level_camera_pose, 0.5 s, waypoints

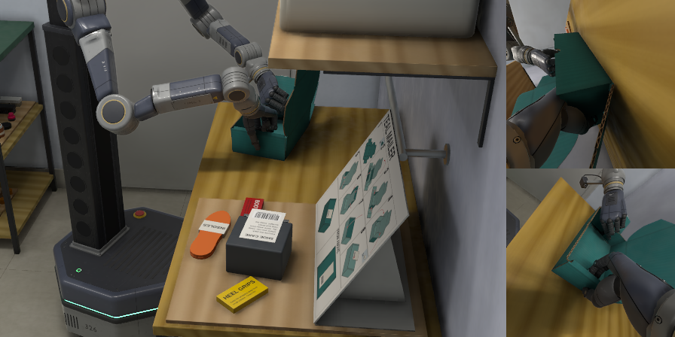R 23 949 1758, 15 98 -11, 38 4 92, 12, tips 16 34 123, 23 60 124, 6 60 124, -10 43 57, -22 41 52. L 117 951 1947, 82 50 -27, 31 0 95, 0, tips 15 -41 124, 17 -52 125, 7 -45 62, -10 -43 56, -22 -42 51. Base. Camera 985, 0 50 86, 100 -1 0
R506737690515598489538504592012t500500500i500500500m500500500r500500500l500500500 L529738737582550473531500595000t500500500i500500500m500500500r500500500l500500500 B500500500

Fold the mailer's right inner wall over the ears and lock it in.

R505737690532595498537489592000t504533484i498487495m500489495r500499500l500500499 L529740737582551473531500595000t506474488i507530483l501501501
